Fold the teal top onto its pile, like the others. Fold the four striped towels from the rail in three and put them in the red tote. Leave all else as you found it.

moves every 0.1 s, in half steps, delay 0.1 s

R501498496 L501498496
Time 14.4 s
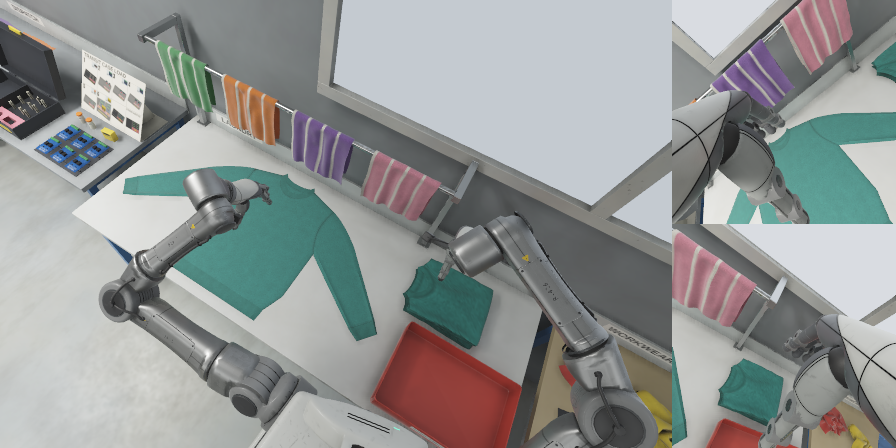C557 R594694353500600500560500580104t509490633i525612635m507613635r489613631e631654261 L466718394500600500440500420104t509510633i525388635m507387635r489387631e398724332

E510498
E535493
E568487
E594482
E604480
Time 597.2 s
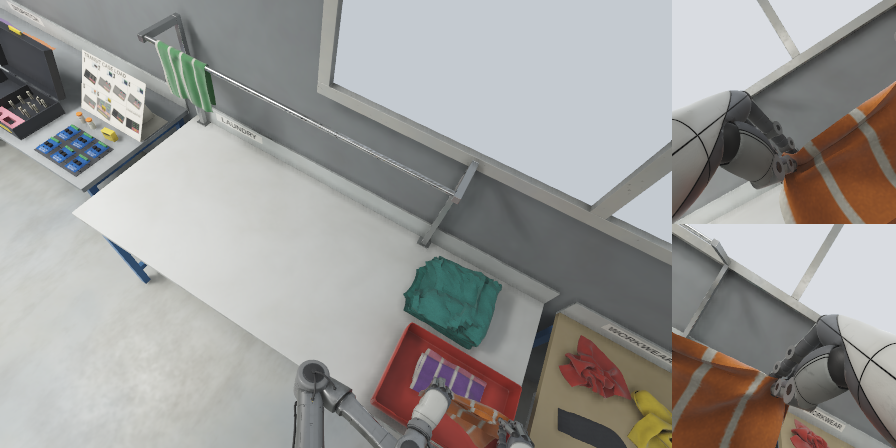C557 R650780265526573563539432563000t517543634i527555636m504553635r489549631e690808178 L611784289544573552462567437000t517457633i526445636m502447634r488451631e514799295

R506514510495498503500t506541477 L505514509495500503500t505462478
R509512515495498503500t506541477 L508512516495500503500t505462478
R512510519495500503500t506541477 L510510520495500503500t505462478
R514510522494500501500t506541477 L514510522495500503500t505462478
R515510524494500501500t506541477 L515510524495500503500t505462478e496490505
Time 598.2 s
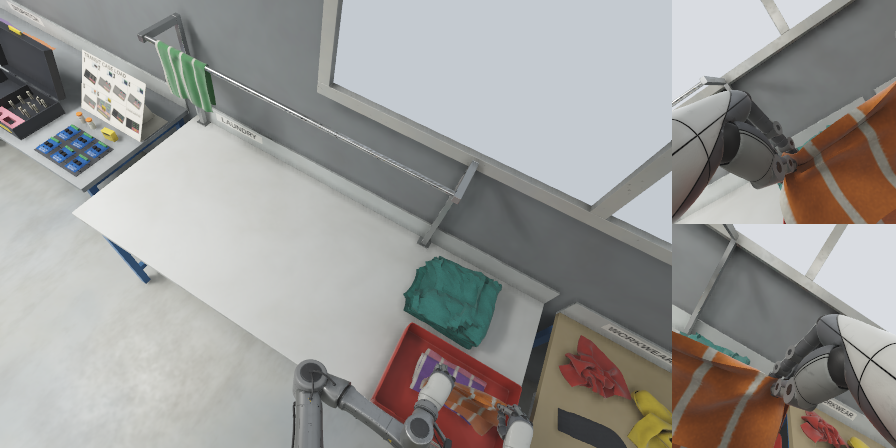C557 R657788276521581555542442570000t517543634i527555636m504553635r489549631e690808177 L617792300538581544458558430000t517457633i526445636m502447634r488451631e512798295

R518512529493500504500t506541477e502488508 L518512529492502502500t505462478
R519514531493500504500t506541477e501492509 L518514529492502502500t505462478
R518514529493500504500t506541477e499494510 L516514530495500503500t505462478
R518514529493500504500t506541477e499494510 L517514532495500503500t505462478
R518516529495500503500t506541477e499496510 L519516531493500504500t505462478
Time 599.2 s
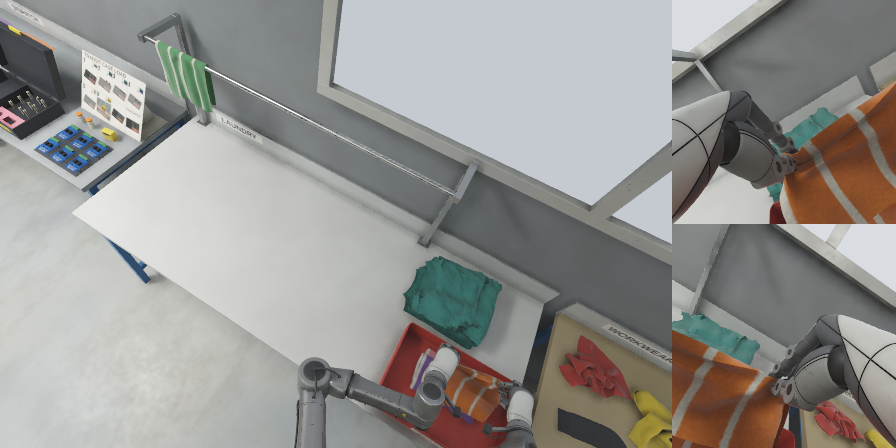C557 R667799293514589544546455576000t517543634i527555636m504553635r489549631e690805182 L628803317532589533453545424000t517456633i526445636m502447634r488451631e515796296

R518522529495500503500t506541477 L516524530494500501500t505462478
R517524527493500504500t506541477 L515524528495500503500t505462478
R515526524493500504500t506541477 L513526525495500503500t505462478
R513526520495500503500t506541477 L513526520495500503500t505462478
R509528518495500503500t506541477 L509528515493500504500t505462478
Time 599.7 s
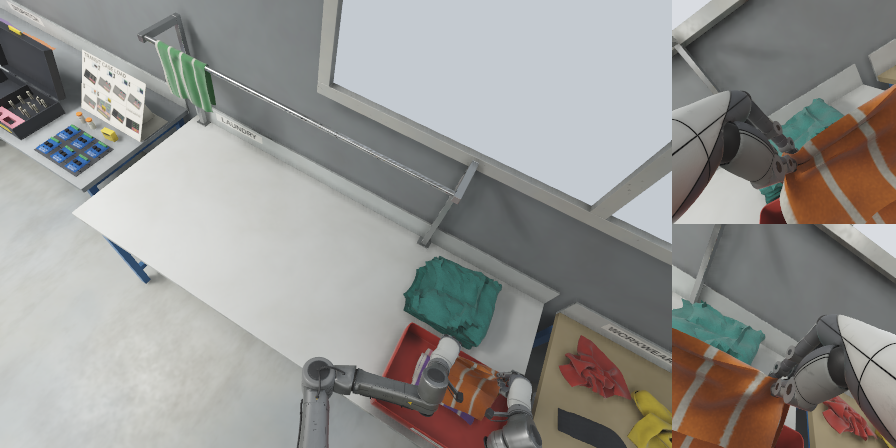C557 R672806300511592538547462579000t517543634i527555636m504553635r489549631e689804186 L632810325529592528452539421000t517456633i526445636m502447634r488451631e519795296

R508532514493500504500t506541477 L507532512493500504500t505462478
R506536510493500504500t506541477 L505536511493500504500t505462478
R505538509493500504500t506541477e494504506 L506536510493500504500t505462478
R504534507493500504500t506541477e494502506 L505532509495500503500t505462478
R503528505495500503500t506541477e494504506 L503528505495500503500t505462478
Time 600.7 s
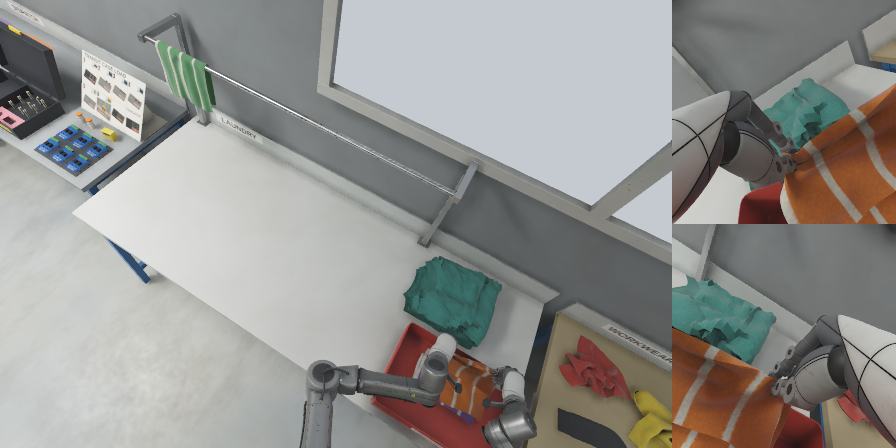C557 R675819305506595530549471582000t517543634i527555636m504553635r489549631e686806188 L635823329524595520450529418000t517456633i526445636m502447634r488451631e522798294

Rt506541477 Lt505462478
Rt506541477 Lt505462478
Rt506541477 Lt505462478
Rt506541477 Lt505462478
Rt506541477 Lt505462478
Rt506541477 Lt505462478
Rt506541477 Lt505462478
R502502496t506541477 L502500496t505462478
R507506493498500501500t506541477 L507504493497500499500t505462478
R513512487t506541477 L513508490496500500500t505462478
R515514486498502504500t506541477 L516510488t505462478
R513516487t506541477 L513512487498498501500t505462478e520500497
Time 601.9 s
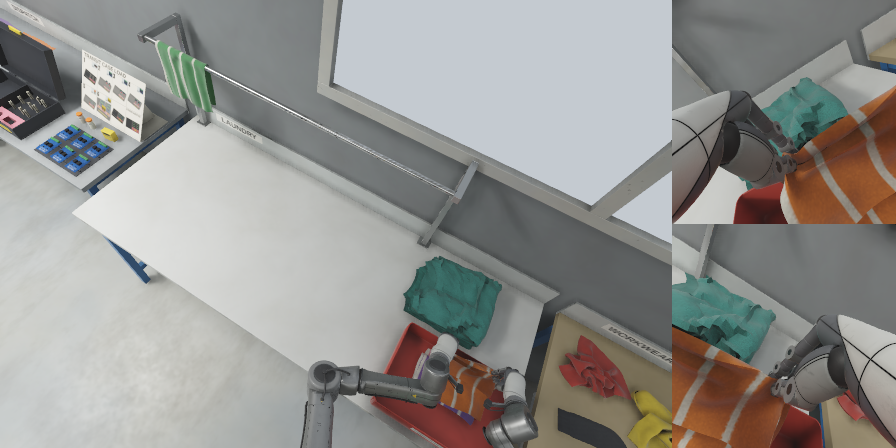C557 R676821304506595529549472582000t517543634i527555636m504553635r489549631e687806186 L636824328524595518450528418000t517456633i526445636m502447634r488451631e523799294

R511518491497500502500t506541477 L510514489497498502500t505462478
R504520491t506541477 L504516491497500502500t505462478
R497520488497500502500t506541477 L498516489497500502500t505462478
R491522485t506541477 L491520485497500502500t505462478
R487524480497500502500t506541477 L486522478t505462478
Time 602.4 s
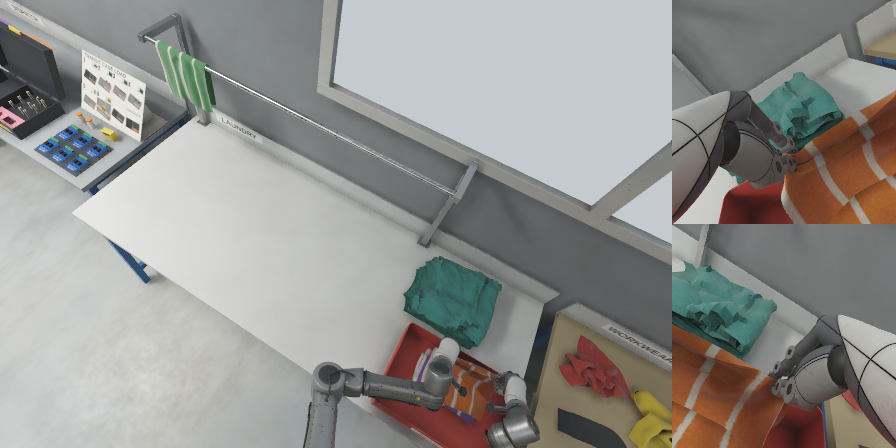C557 R678827301504596527550475583000t517543634i527555636m504553635r489549631e687808183 L639829325522596516450525417000t518456633i526445636m502447634r488451631e526800293

R483526473497500502500t506541477 L483524473497500502500t505462478
R482526471497500502500t506541477 L482524471t505462478
R482526471497500502500t506541477 L482524471497500502500t505462478
R482526471t506541477 L482522471t505462478
R482524471497500502500t506541477 L483522473497500502500t505462478
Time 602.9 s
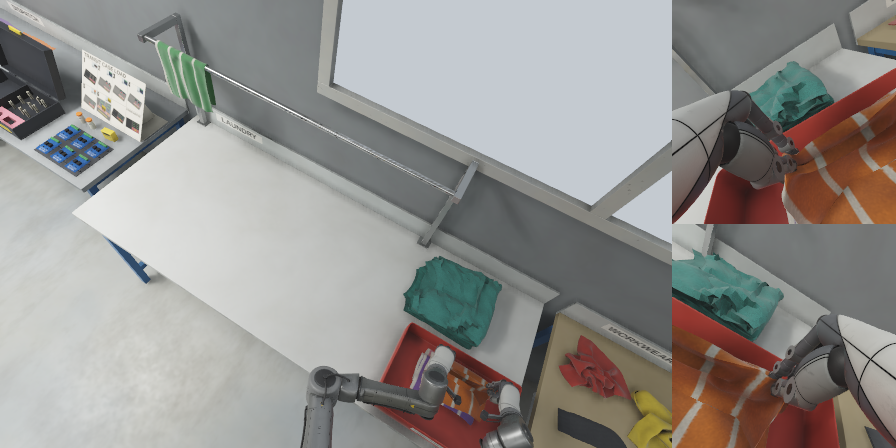C557 R675834295502597524551478583000t517543634i527555636m504553635r489549631e686813178 L635835319520597513450522416000t518456633i526445636m502447634r488451631e523805291

R483524473t506541477 L483522473t505462478
R483522473t506541477e499510484 L483520473t505462478e488510496
R482522471497500499500t506541477 L482520471497500502500t505462478
R482520471496500500500t506541477 L482518471t505462478
R482520471497500502500t506541477 L482520471t505462478
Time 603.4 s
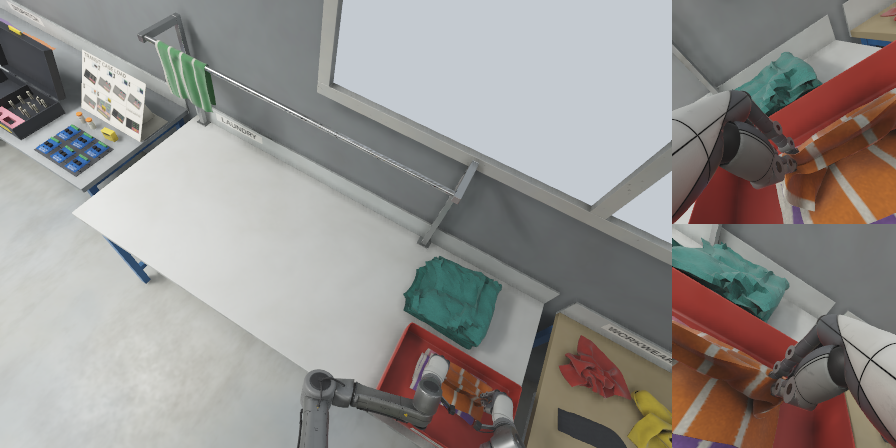C557 R670841287501597522551480584000t517543634i527555636m504553635r489549631e686817173 L630842312519598511450519416000t518456633i526445636m502447634r488451631e519809289

R483520473t506541477 L483518473498500501500t505462478
R484518474t506541477 L484516474t505462478
R487516480498500501500t506541477 L487514480498500501500t505462478
R490512483t506541477 L490510483t505462478
R494506490t506541477 L494504490t505462478
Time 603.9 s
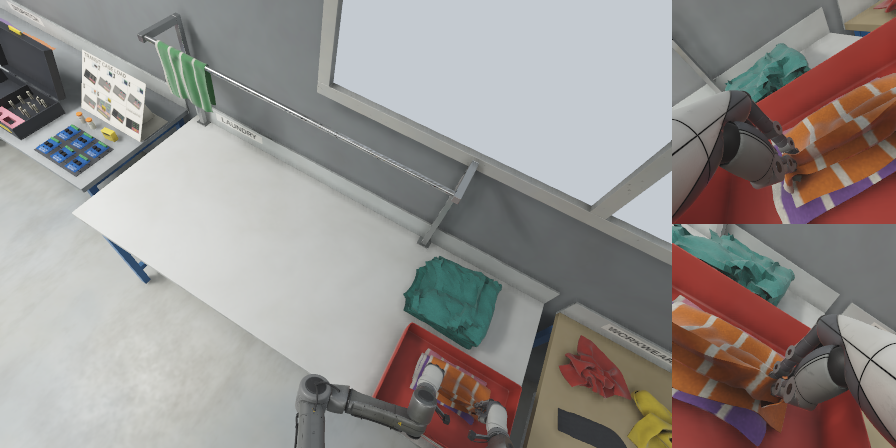C557 R666846281500598521551482584000t517543634i527555636m504553635r489549631e684821168 L626847305518598510450518415000t518456633i526445636m502447634r488451631e516813286

Rt506541477 L497502495t505462478
Rt506541477 Lt505462478
R499498498t506541477 Lt505462478
Rt506541477 Lt505462478
Rt505540477 Lt505462479
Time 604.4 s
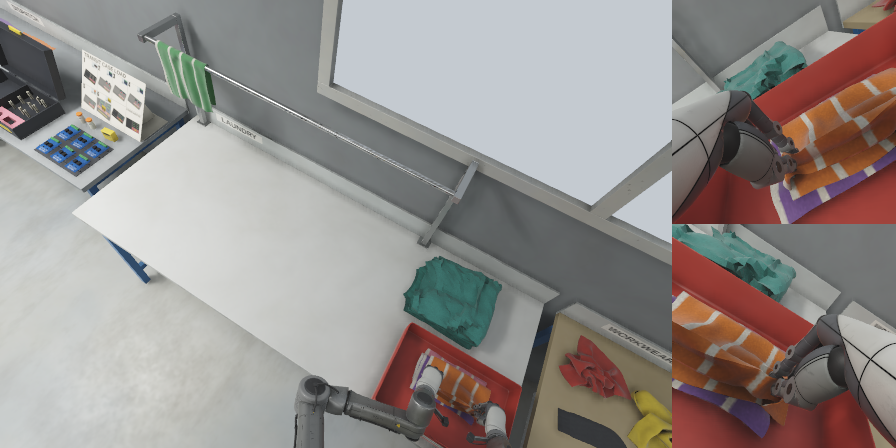C557 R666847280500598520551483584000t517543634i527555636m504553635r489549631e684821167 L626848304518598509450517415000t518456633i526445636m502447634r488451631e515814286

R498498497t505536481i492476488m501489494r500503500 L498498497t504466483i493522489m503509495r500497501
R496498493t502523491i495486494m501495497r500504500 L496498493t502479492i496512494m504504497r500495501
R495498491t500504499i498501500m502503500r500509501 L495498491t500498500i499496500m504495500r500490501
R495498491t500498501i499504500m501505500r500507500 L493498493t499505501i499494499m502493500r500492500
R493498493t500498500i498503499m501504499r500507501 L493498493501502502500t499505501i498497499m501496500r500494500
R492500491t500497500i498502497m500503499r500506500 L494498490t499505501i499497499m500496501r500497500
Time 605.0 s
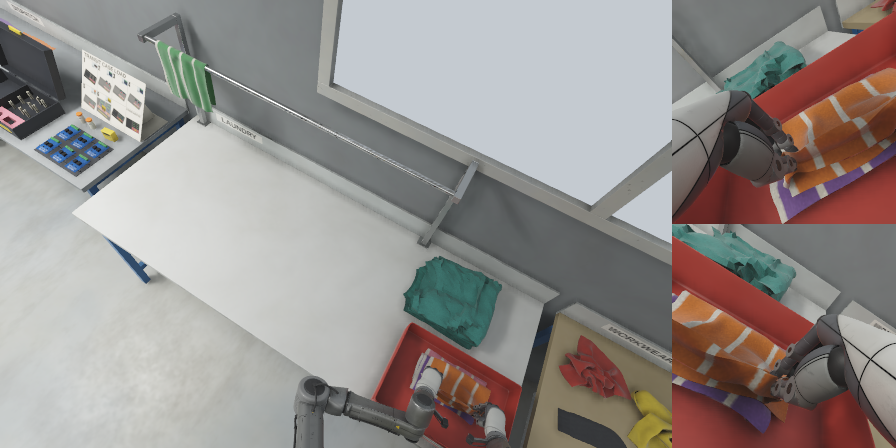C557 R665847278500598520551483584000t517543634i526559637m506558636r489556631e684822166 L625847303518598509450517415000t517457634i526441636m506441635r488442632e515814286

R493500488m500503500r500506500 L493496488t499504501i499498500m500497501r500496500
R493498488t500498500i500502499r500502500 L493496488t500502500i500498500
R493498488t499497500i501503501m500503500r500503500 L493498488t500502500i500497501m500497500r500496500
R493498488500498500500t499497500i501503501m500503500 L493498488t500502499i500497500e499496503
R493498488t499496500i500504501m500504500r500504500 L492498486r500497500
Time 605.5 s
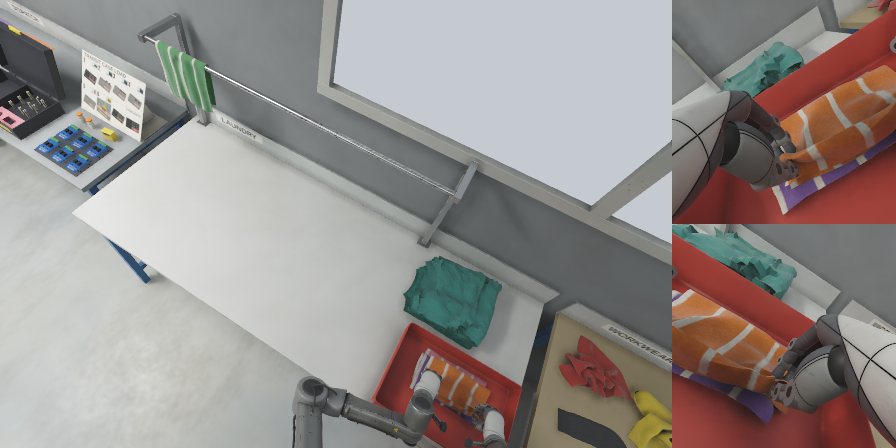C557 R663847276500598520551483584007t517539634i525562634m507562635r489563631e683823164 L623847300518598510449517416010t516463635i525436636m507436636r488436632e513815285

R492498486 L492496486t500502500i500498500m500499500
R491498485t500497500i500503500m500503500r500503500 L491498485498500501500t500502500i500498500m500498500r500498500
R490498483t500498500i500502500e502498496 L490498483t500502500m500498500r500498500
R488498481497500499500t500497500i500503500m500503500r500502500 L489498479t499503500i500497500m500496500r500497500
R487496480r500502500 L487496480
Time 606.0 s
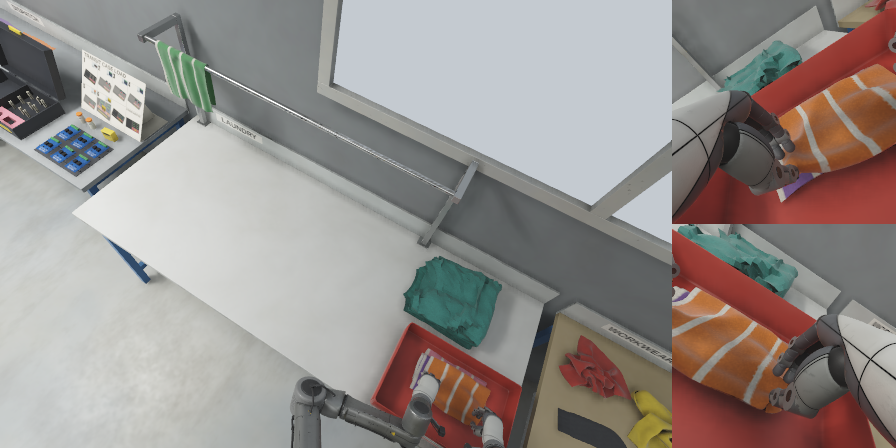C557 R661847272500598520551483584016t516535634i525567635m507567635r489568631e684823161 L621847297518598509449517416016t516466634i524433635m507433636r488433632e512815285

R486496481498500501500t499497500i500503500m500503500r500503500 L487496480498500501500t500503500i500497500m500497500r500497500
R487496480 L488496481
R488496481t500497500i500503500m500503500r500503500 L490496483t500503500i500497500m500497500r500497500
R490496483t500499500i500501500m500501500r500501500 L490494483t500501500i500499500m500499500r500499500
R491494485t500497500i500503500m500503500r500503500 L491494485t500503500i500497500m500497500r500497500
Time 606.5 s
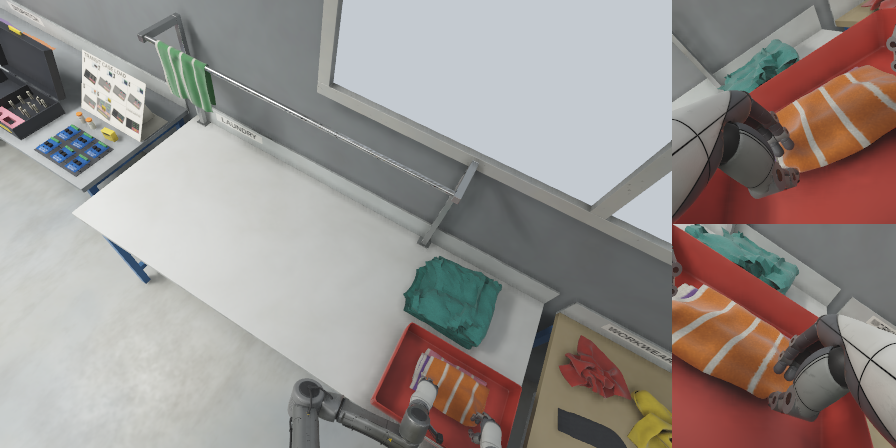C557 R658846267499598519551484584024t515531634i525571635m507571635r489571631e684824159 L618846292517598508449516416024t515469634i524429635m507429636r488429632e510816284

R493494488t500499500i500501500m499500500r500500501 L492494486498500501500t500501500i501500500m500500499r501500500
R494486490t499497500i500503500m500503500r500503500 L494488490500500500500t499503500i500497500m500497500r500497500
R496474490t500499500i500499500m500499500r500499500 L493476493t500501500i501500500m500499500r500500499e498488508
R501456490503500498500t499497500i500503500m500503500r500503500 L491456496503500498500t499503500i500497500m500496500r500496500e499480514
R503440489506500499500t500500499i501500500m500501500r500501500 L489438497505500497500t500501500i499500500m499500500r500499500e499476517
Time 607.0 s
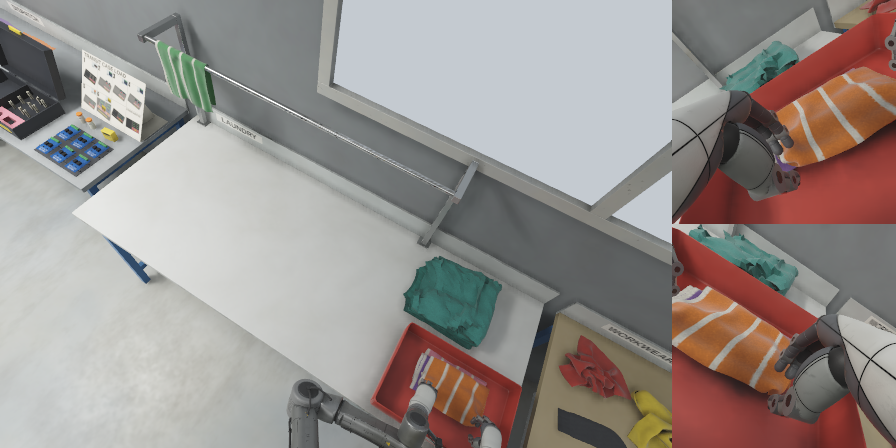C557 R657843264499598519551484584029t515528634i525574635m506573635r489574631e684824158 L616844289517598508449516416030t515472634i525426635m507426635r488426631e510816284

R503428489508500498500t500497500i500503500m500504500r500504500 L487428498506500494500t499503500i500496500m500497500r500496500e499476517
R503424489508500498500t500499500i499500500m500501500r500501500 L486426497506500494500t500501500i500499500m500501500r500501500e500474519
R503432489505500497500t499496500i500504500m500503500r500503500 L489434497505500497500t499503500i500496500m500497500r500497500
R502444492503498498500i500503500m500503500r500503500e518474510 L493444500503500498500m500497500
R501464494503500498500e513480506 L496464500503500498500i500498500
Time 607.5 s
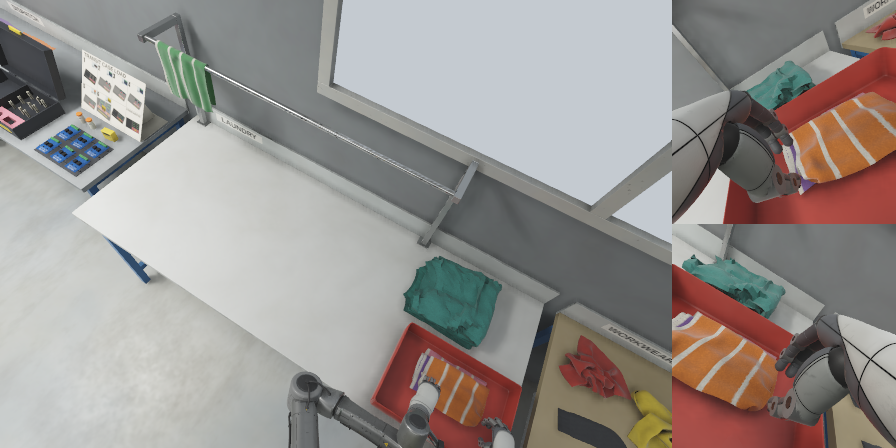C557 R658826262502597525551477583034t514525634i524576635m506576635r489577631e688819160 L614826289522597513450522417035t514475634i525423636m506424635r489424631e509810288

R501484497502500499500m500501500e505492504 L496484498t500501500
hold
hold
R496496500502500499500i500501500 L498496501
R487486510509500495500t500498500i500502500m500501500r500501500 L487486510507500496500t500502500i500499500m500499500r500498500
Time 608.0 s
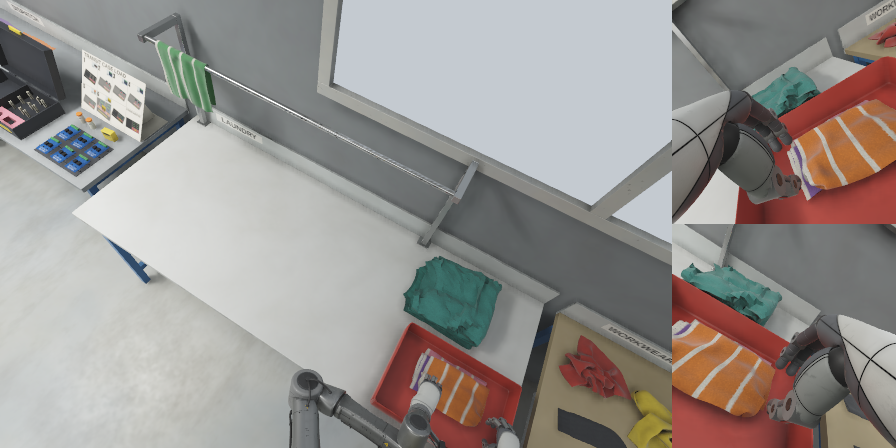C557 R658822262502596527550476583039t514523634i525578635m506579635r489579631e690816160 L613822289522596514450524417039t514477634i525421636m506421635r489421631e510808290

R479474520516500492500m500502500 L478474521515498491500
R471464529521498489500t500497500i500502500m500503500r500502500 L468464532523496488500t500503500i500497500m500498500r500497500
R465460535525498487500m500502500 L464460536527496486500t500501500i500499500m500499500r500499500
R463458539530498484500t500497500i500502500m500502500r500503500 L461458540530496484500t500503500i500497500m500497500r500498500
R462454542532498483500r500502500e480508536 L461454543532496483500t500501500i500499500m500499500r500499500e439484496
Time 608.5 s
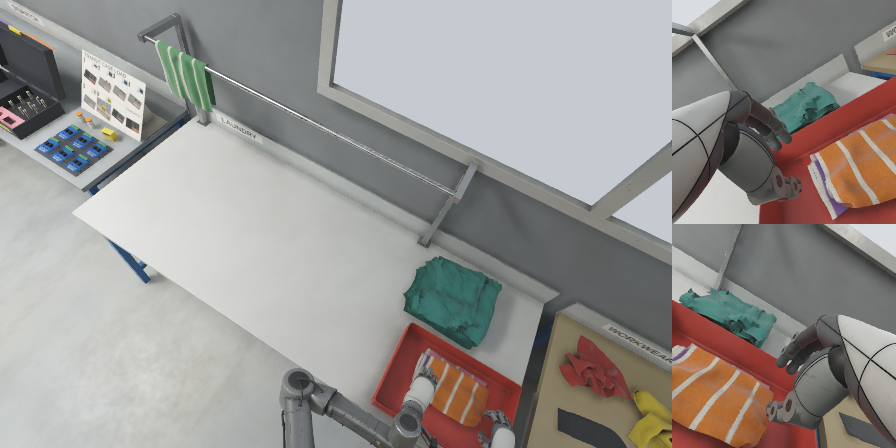C557 R653815268509591541547460579044t514521634i525581635m506581635r489581632e686819166 L608815296530591529454540421044t514479634i525419636m506419635r488418631e502806290

R461452543533496482500t500497500i500503500m500502500r500503500e481506538 L459452544532496483500t499503500i500497500m500497500r500497500e439480496
R461452543533496482500t500499500i500502500r500501500e476508538 L457452545533494482500t500501500i500499500m500499500r500499500e435484490
R461452543534498484500t500498500i500503500m500503500r500503500e474510537 L457452545535494481500t499503500i500497500m500497500r500497500e438486487
R461454543534498484500i500501500m500502500r500501500e475506536 L458452547533494482500t500501500i500499500m500499500r500499500
R462456542532496483500t499497500i500503500m500503500r500503500 L460456546532496483500t499504500i500497500m500497500r500497500
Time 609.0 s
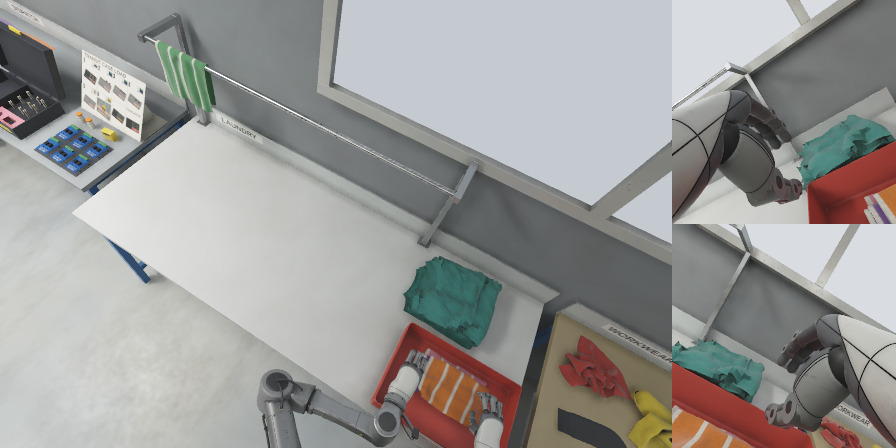C557 R644801281522573565536432564050t513518634i525584635m506584635r488584631e680821177 L598801309541573555466568435049t513482634i525416636m506416635r488416631e485802288

R467458539530496484500t500498500i500501500m500501500r500501500 L464458541530496484500t500501500i500499500m500499500r500499500
R473462536527498486500t499497500i500503500m500503500r500503500 L468462536528496485500t499504500i500496500m500496500r500497500
R474468530524498490500t500499500i500501500m500501500r500501500 L472466531525496487500t500501500i500499500m500499500r500499500
R480474524520498490500t499497500i500503500m500503500r500503500e490494522 L477472528520496490500t499504500i500497500m500497500r500496500
R485478518516498492500 L482478520515498493500i500498500m500498500
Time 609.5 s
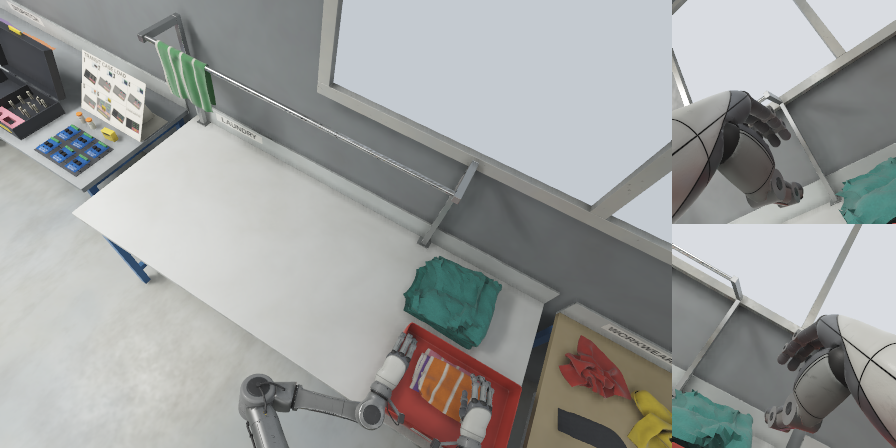C557 R635790293529550581524414545057t513514634i525587635m507588635r488588631e674822186 L589790321547551572479586454057t513486634i525413636m506412635r488412631e473799284

R494486509r500502500 L492486510510500496500t500502500
L498494501503500498500
L501498497
hold
hold
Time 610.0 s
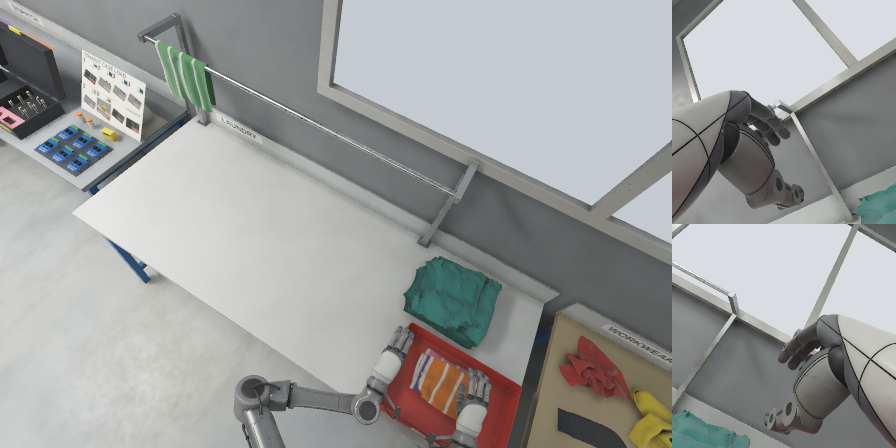C557 R633787296530544585521410539061t512512634i525589635m507590635r488590631e673821188 L586787324548544576482590460061t512488634i525411636m506411635r488410631e471798283

hold
hold
R502498496 L502498496
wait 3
B500501500
B501503500
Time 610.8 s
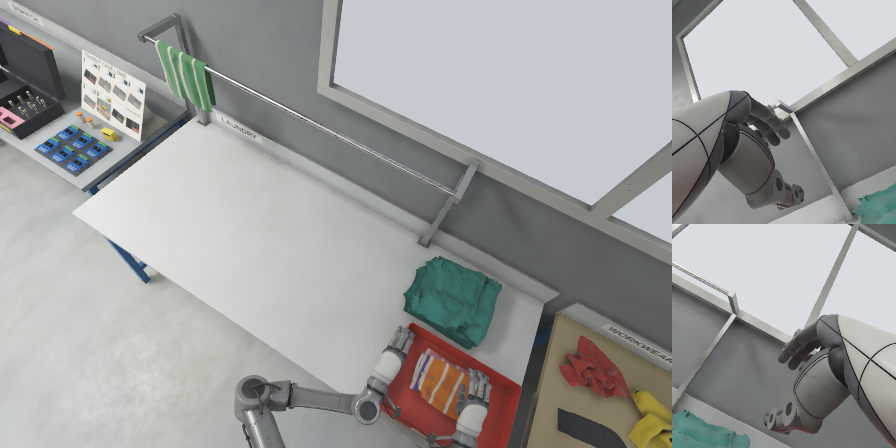C557 R634787296530544585521410539061t512512634i525589635m507590635r488590631e674821188 L586787324548544576482590460061t512488634i525411636m506411635r488410631e471799283

B501507500
B502511500
B502515500
B503519500
B503522500
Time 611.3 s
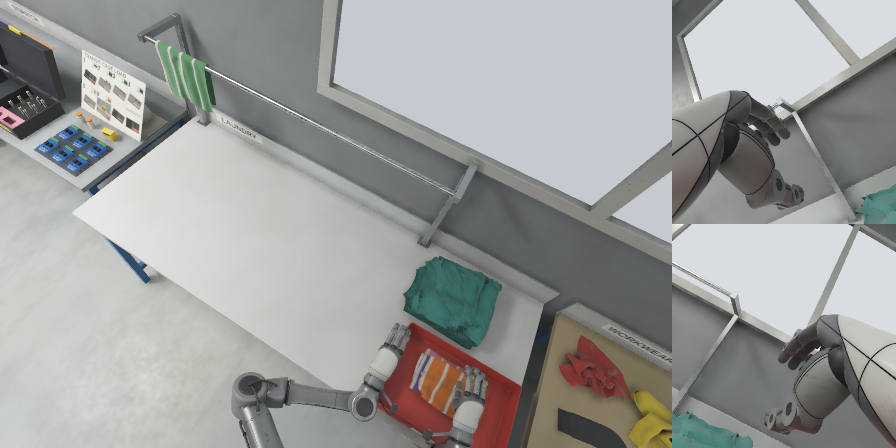C557 R630787298530544585521410539061t512512634i525589635m507590635r488590631e670821191 L583787327548544576482590460061t512488634i525411636m506411635r488410631e467799286

B504526500
B505529500
B506533500
B506537501
B506540501
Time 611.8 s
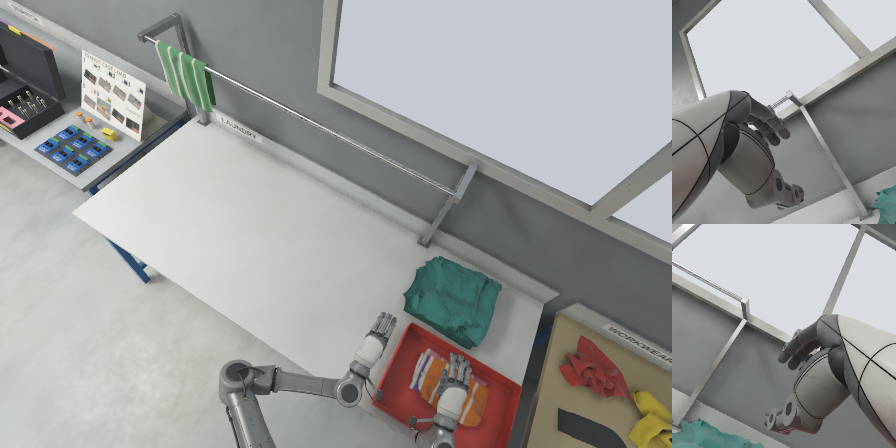C557 R620787308530544585521410539061t512512634i525589635m507590635r488590631e659821200 L572787336548544576482590460061t512488634i525411636m506411635r488410631e457799295

B507543500
B507546500
B508549500
B508552501
B509555501
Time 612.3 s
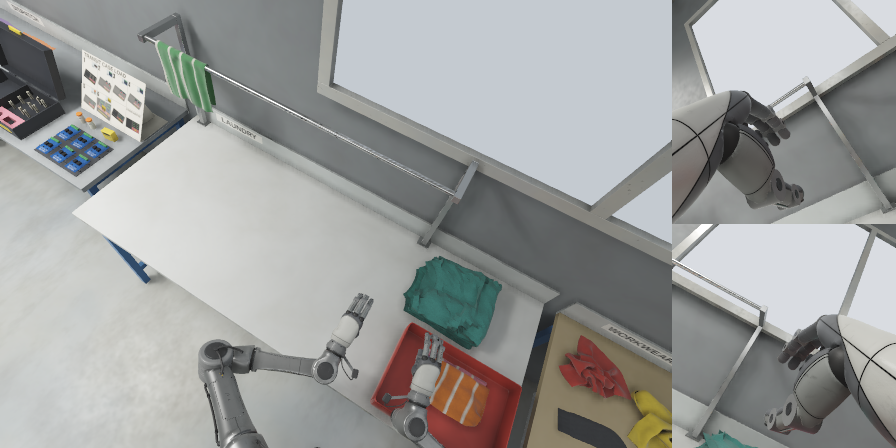C557 R601787324530544585521410539061t512512634i525589635m507590635r488590631e641821216 L554787352548544576482590460061t512488634i525411636m506411635r488410631e438799311

B509558500
B510560500
B510562500
B510564501
B510566501
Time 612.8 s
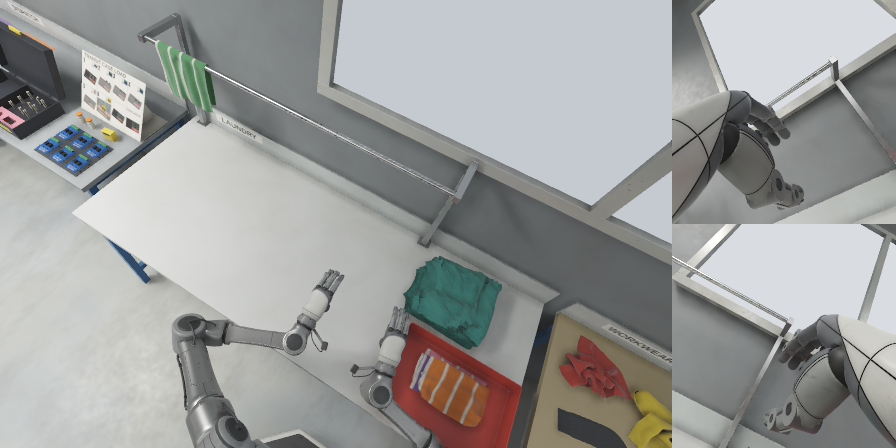C557 R577787344530544585521410539061t512512634i525589635m507590635r488590631e618821237 L530787373548544576482590460061t512488634i525411636m506411635r488410631e414799331

B511569500
B511570500
B512571501
B512572501
B512573500
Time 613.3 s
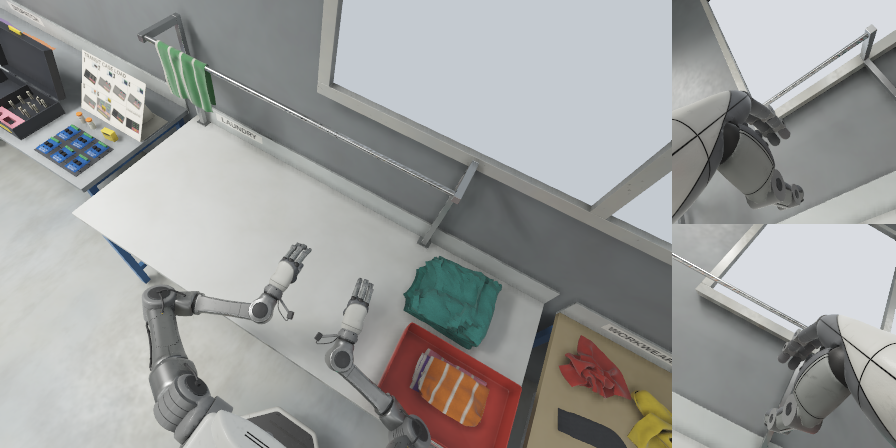C557 R549787369529544585521410539061t512512634i525589635m507590635r488590631e590821261 L502787397548544576482590459061t512488634i525411636m506411635r488410631e386799355

B511575500
B512576501
B512575501
B512576500
B512576500
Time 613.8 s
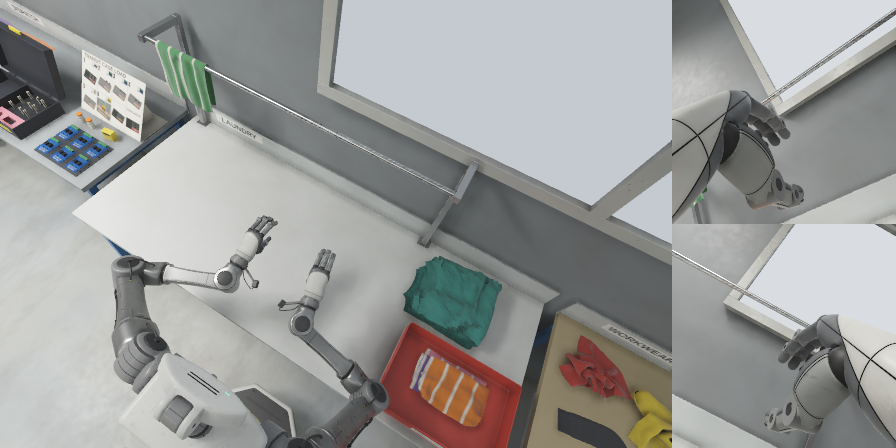C557 R518787395529544585521410539061t512512634i525589635m507590635r488590631e559821288 L471787423548544576482590459061t512488634i525411636m506411635r488410631e355799381

B512576501
B512576501
B512575500
B512575500
B512574501
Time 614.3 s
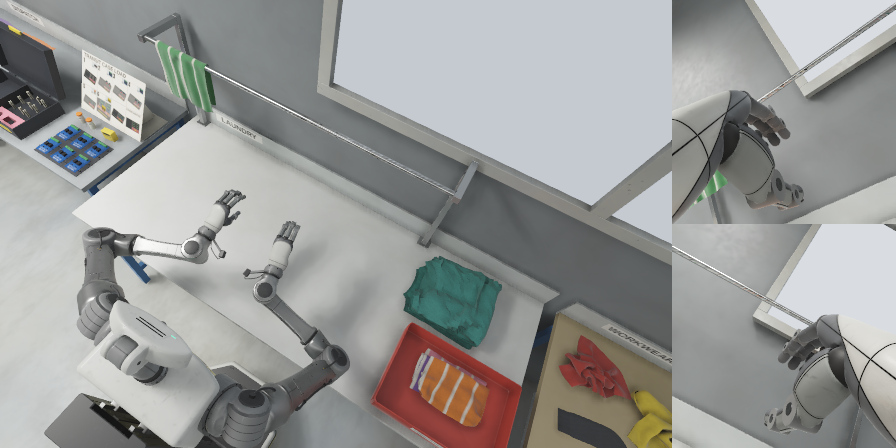C557 R487787422529544585521410539061t512512634i525589635m507590635r488590631e528821315 L439787450548544576483590459061t512488634i525411636m506411635r488410631e324799408

B512572501
B511571501
B511571500
B511569500
B511567500
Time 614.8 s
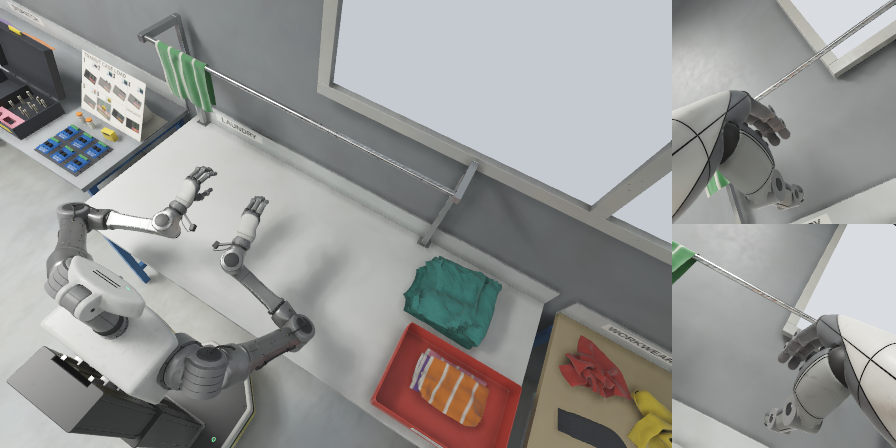C557 R457787448529544585521410539061t512512634i525589635m507590635r488590631e498821340 L410787476547544576483590459061t512488634i525411636m506411635r488410631e294799433

B510565501
B510562501
B510560500
B510558500
B509556500
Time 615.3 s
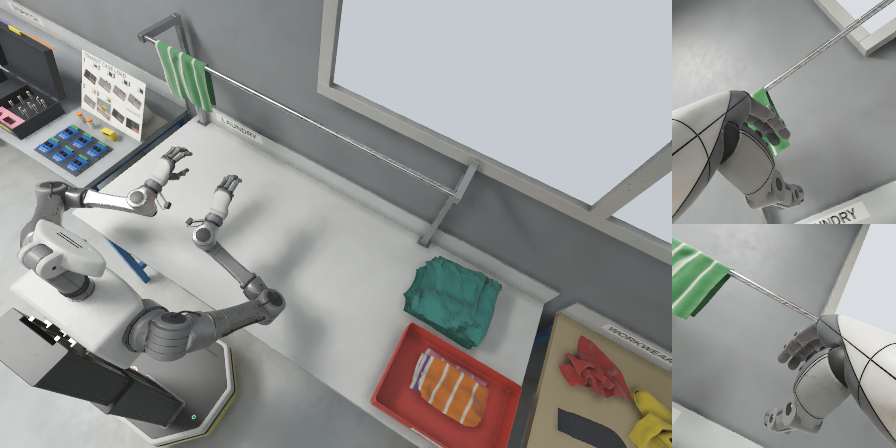C557 R430787470529544585521410539061t512512634i525589635m507590635r488590631e472821363 L383787498547544576483590459061t512488634i525411636m506411635r488410631e268799456

B508553501
B508550501
B508547500
B507544500
B506541500
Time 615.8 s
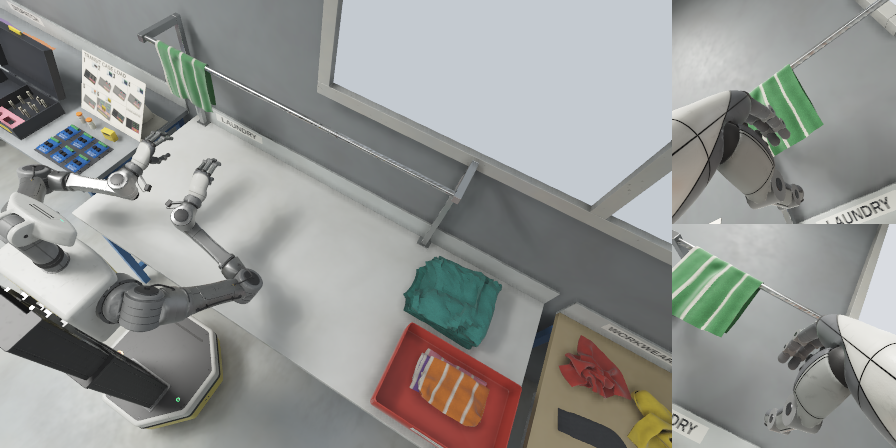C557 R409787489529544585520410539061t512512634i525589635m507590635r488590631e450821381 L361787517547544576483590459061t512488634i525411636m506411635r488410631e246799474

B506537500
B505534500
B505530501
B504527500
B504524500
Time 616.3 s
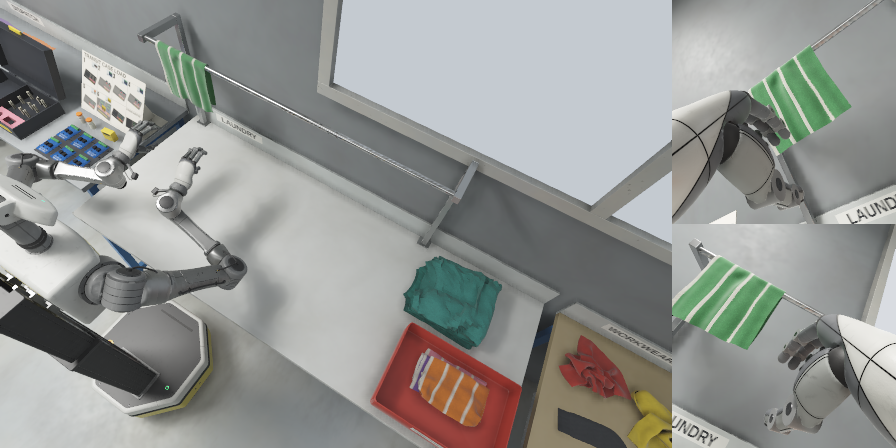C557 R394787501529544585520410539061t512512634i525589635m507590635r488590631e435821394 L346787529547544577483590459061t512488634i525411636m506411635r488410631e231799486

B503520500
B503516500
B502512500
B501508500
hold
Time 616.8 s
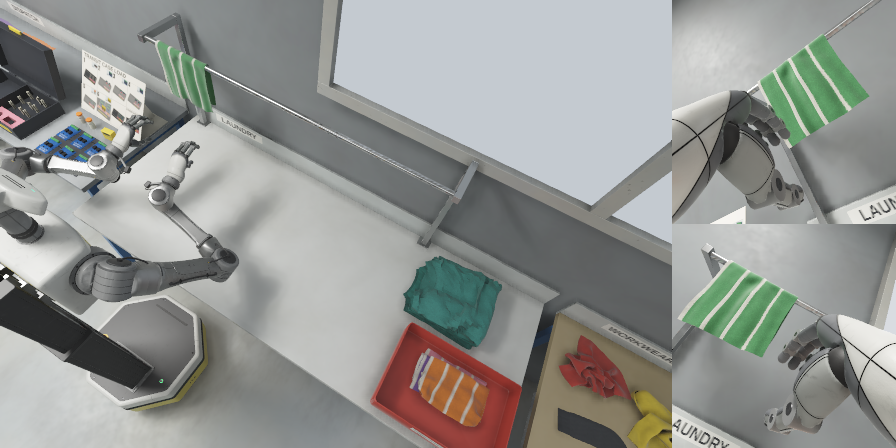C557 R386787508529544585520410539061t512512634i525589635m507590635r488590631e428821401 L338787536547544577483590459061t512488634i525411636m506411635r488410631e224799493

hold
hold
hold
hold
B501501500
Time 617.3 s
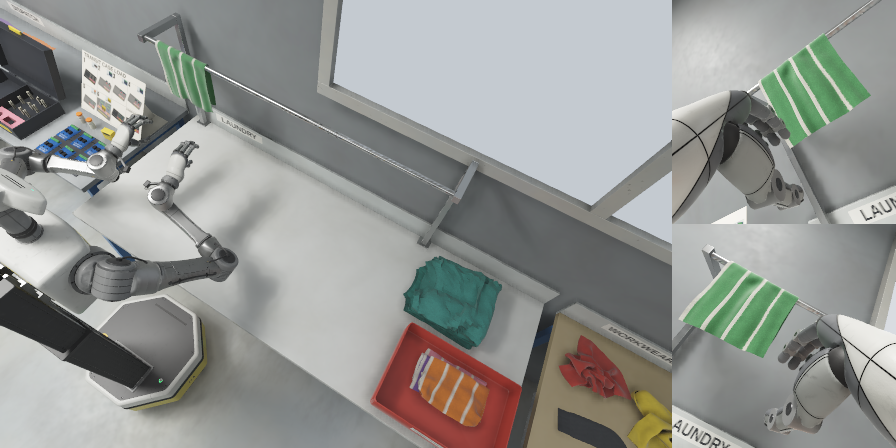C557 R386787508529544585521410539061t512512634i525589635m507590635r488590631e427821401 L338787536547544577483590459061t512488634i525411636m506411635r488410631e223799493

B505506503
B511514506
B514518508
B510514505
hold
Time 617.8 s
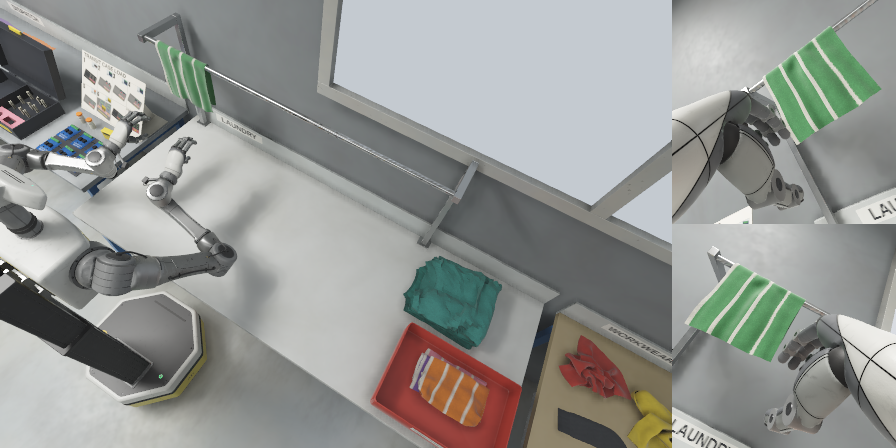C557 R382787515527544586520410539061t512512634i525589635m507590635r488590631e424821409 L334787542546544577483590459061t512488634i525411636m506411635r488410631e219799498

hold
hold
hold
hold
hold
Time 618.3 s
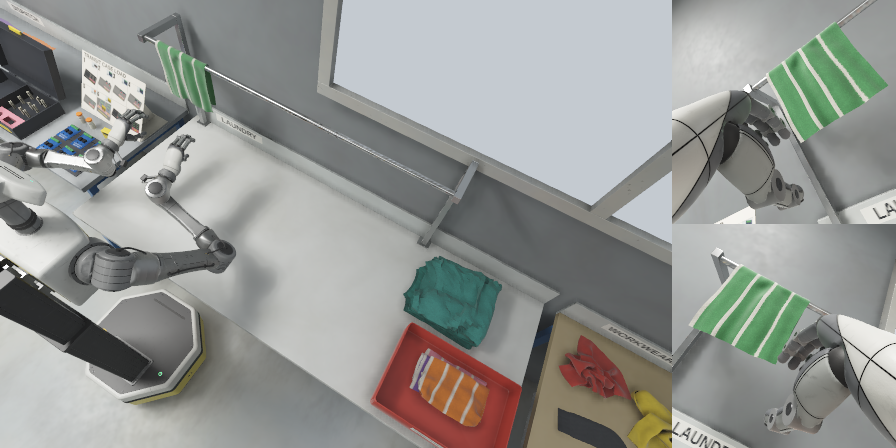C557 R381787516527543586520410539061t512512634i525589635m507590635r488590631e424821410 L333787543546544577483590459061t512488634i525411636m506411635r488410631e218799499

hold
hold
hold
hold
R501498511507502496500 L507500508508500498500
